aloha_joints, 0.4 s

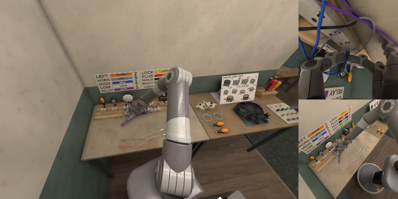R joints 35 57 31 106 -66 -7 -86, 715 12 56, 53 35 -77, -66 74 -12, 3, tips 0 -17 161, 30 95 176, 0 8 158, -30 94 176. Torso joints 868. Base. Camera 13 123 890, 64 -29 -71, -41 -91 0
[0.612, 0.997, 0.548, 1.844, -1.154, -0.125, -1.498, 0.02, 0.000, -0.017, 0.161, 0.030, 0.095, 0.176, 0.000, 0.008, 0.158, -0.030, 0.094, 0.176, 0.868, 0.000, 0.000, 0.000]

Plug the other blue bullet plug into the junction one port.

[0.593, 1.010, 0.526, 1.836, -1.142, -0.135, -1.499, 0.00, 0.000, 0.003, 0.148, 0.030, 0.094, 0.176, 0.000, -0.014, 0.145, -0.030, 0.094, 0.176, 0.867, 0.000, 0.000, 0.000]
